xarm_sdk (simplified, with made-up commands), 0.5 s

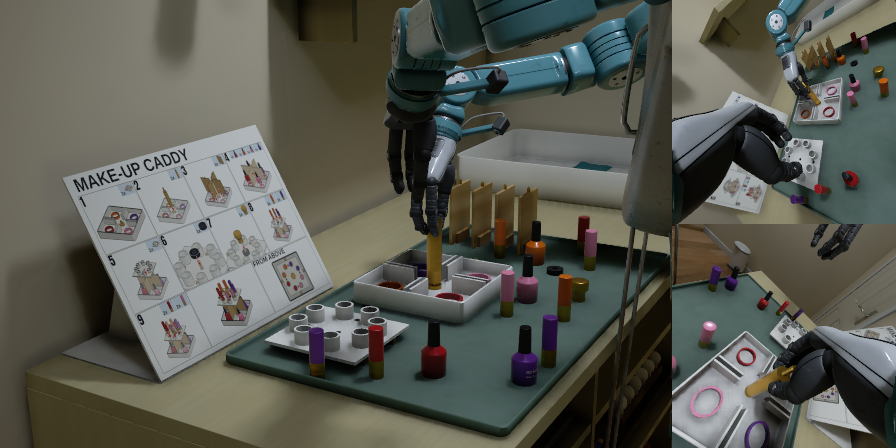R 456 0 126, -2 0 -100, -1 100 0, 16, tips 15 29 124, 24 60 126, 6 60 125. L 356 259 258, 0 0 -100, -71 71 0, 35, tips 15 -22 124, 24 -72 125, 6 -72 125. Base. Camera -208 1301 562, 52 -80 -28, -84 -54 -2
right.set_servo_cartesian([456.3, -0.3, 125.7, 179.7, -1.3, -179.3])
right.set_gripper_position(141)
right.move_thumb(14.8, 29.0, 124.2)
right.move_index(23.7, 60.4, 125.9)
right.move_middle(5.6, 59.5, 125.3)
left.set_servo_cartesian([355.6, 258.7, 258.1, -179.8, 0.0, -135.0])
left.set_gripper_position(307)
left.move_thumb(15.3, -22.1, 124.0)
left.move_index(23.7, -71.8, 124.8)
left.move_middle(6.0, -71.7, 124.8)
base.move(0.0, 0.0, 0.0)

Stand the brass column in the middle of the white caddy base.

right.set_servo_cartesian([456.7, -0.1, 124.5, 179.4, -1.4, -231.6])
right.set_gripper_position(11)
right.move_thumb(15.9, 44.1, 120.1)
right.move_index(22.4, 52.7, 122.9)
right.move_middle(5.4, 53.5, 123.1)
left.set_servo_cartesian([355.9, 259.5, 257.9, -179.8, 0.0, -135.0])
left.set_gripper_position(311)
left.move_thumb(15.4, -21.7, 124.0)
left.move_index(23.6, -71.9, 124.8)
left.move_middle(6.0, -71.3, 124.9)
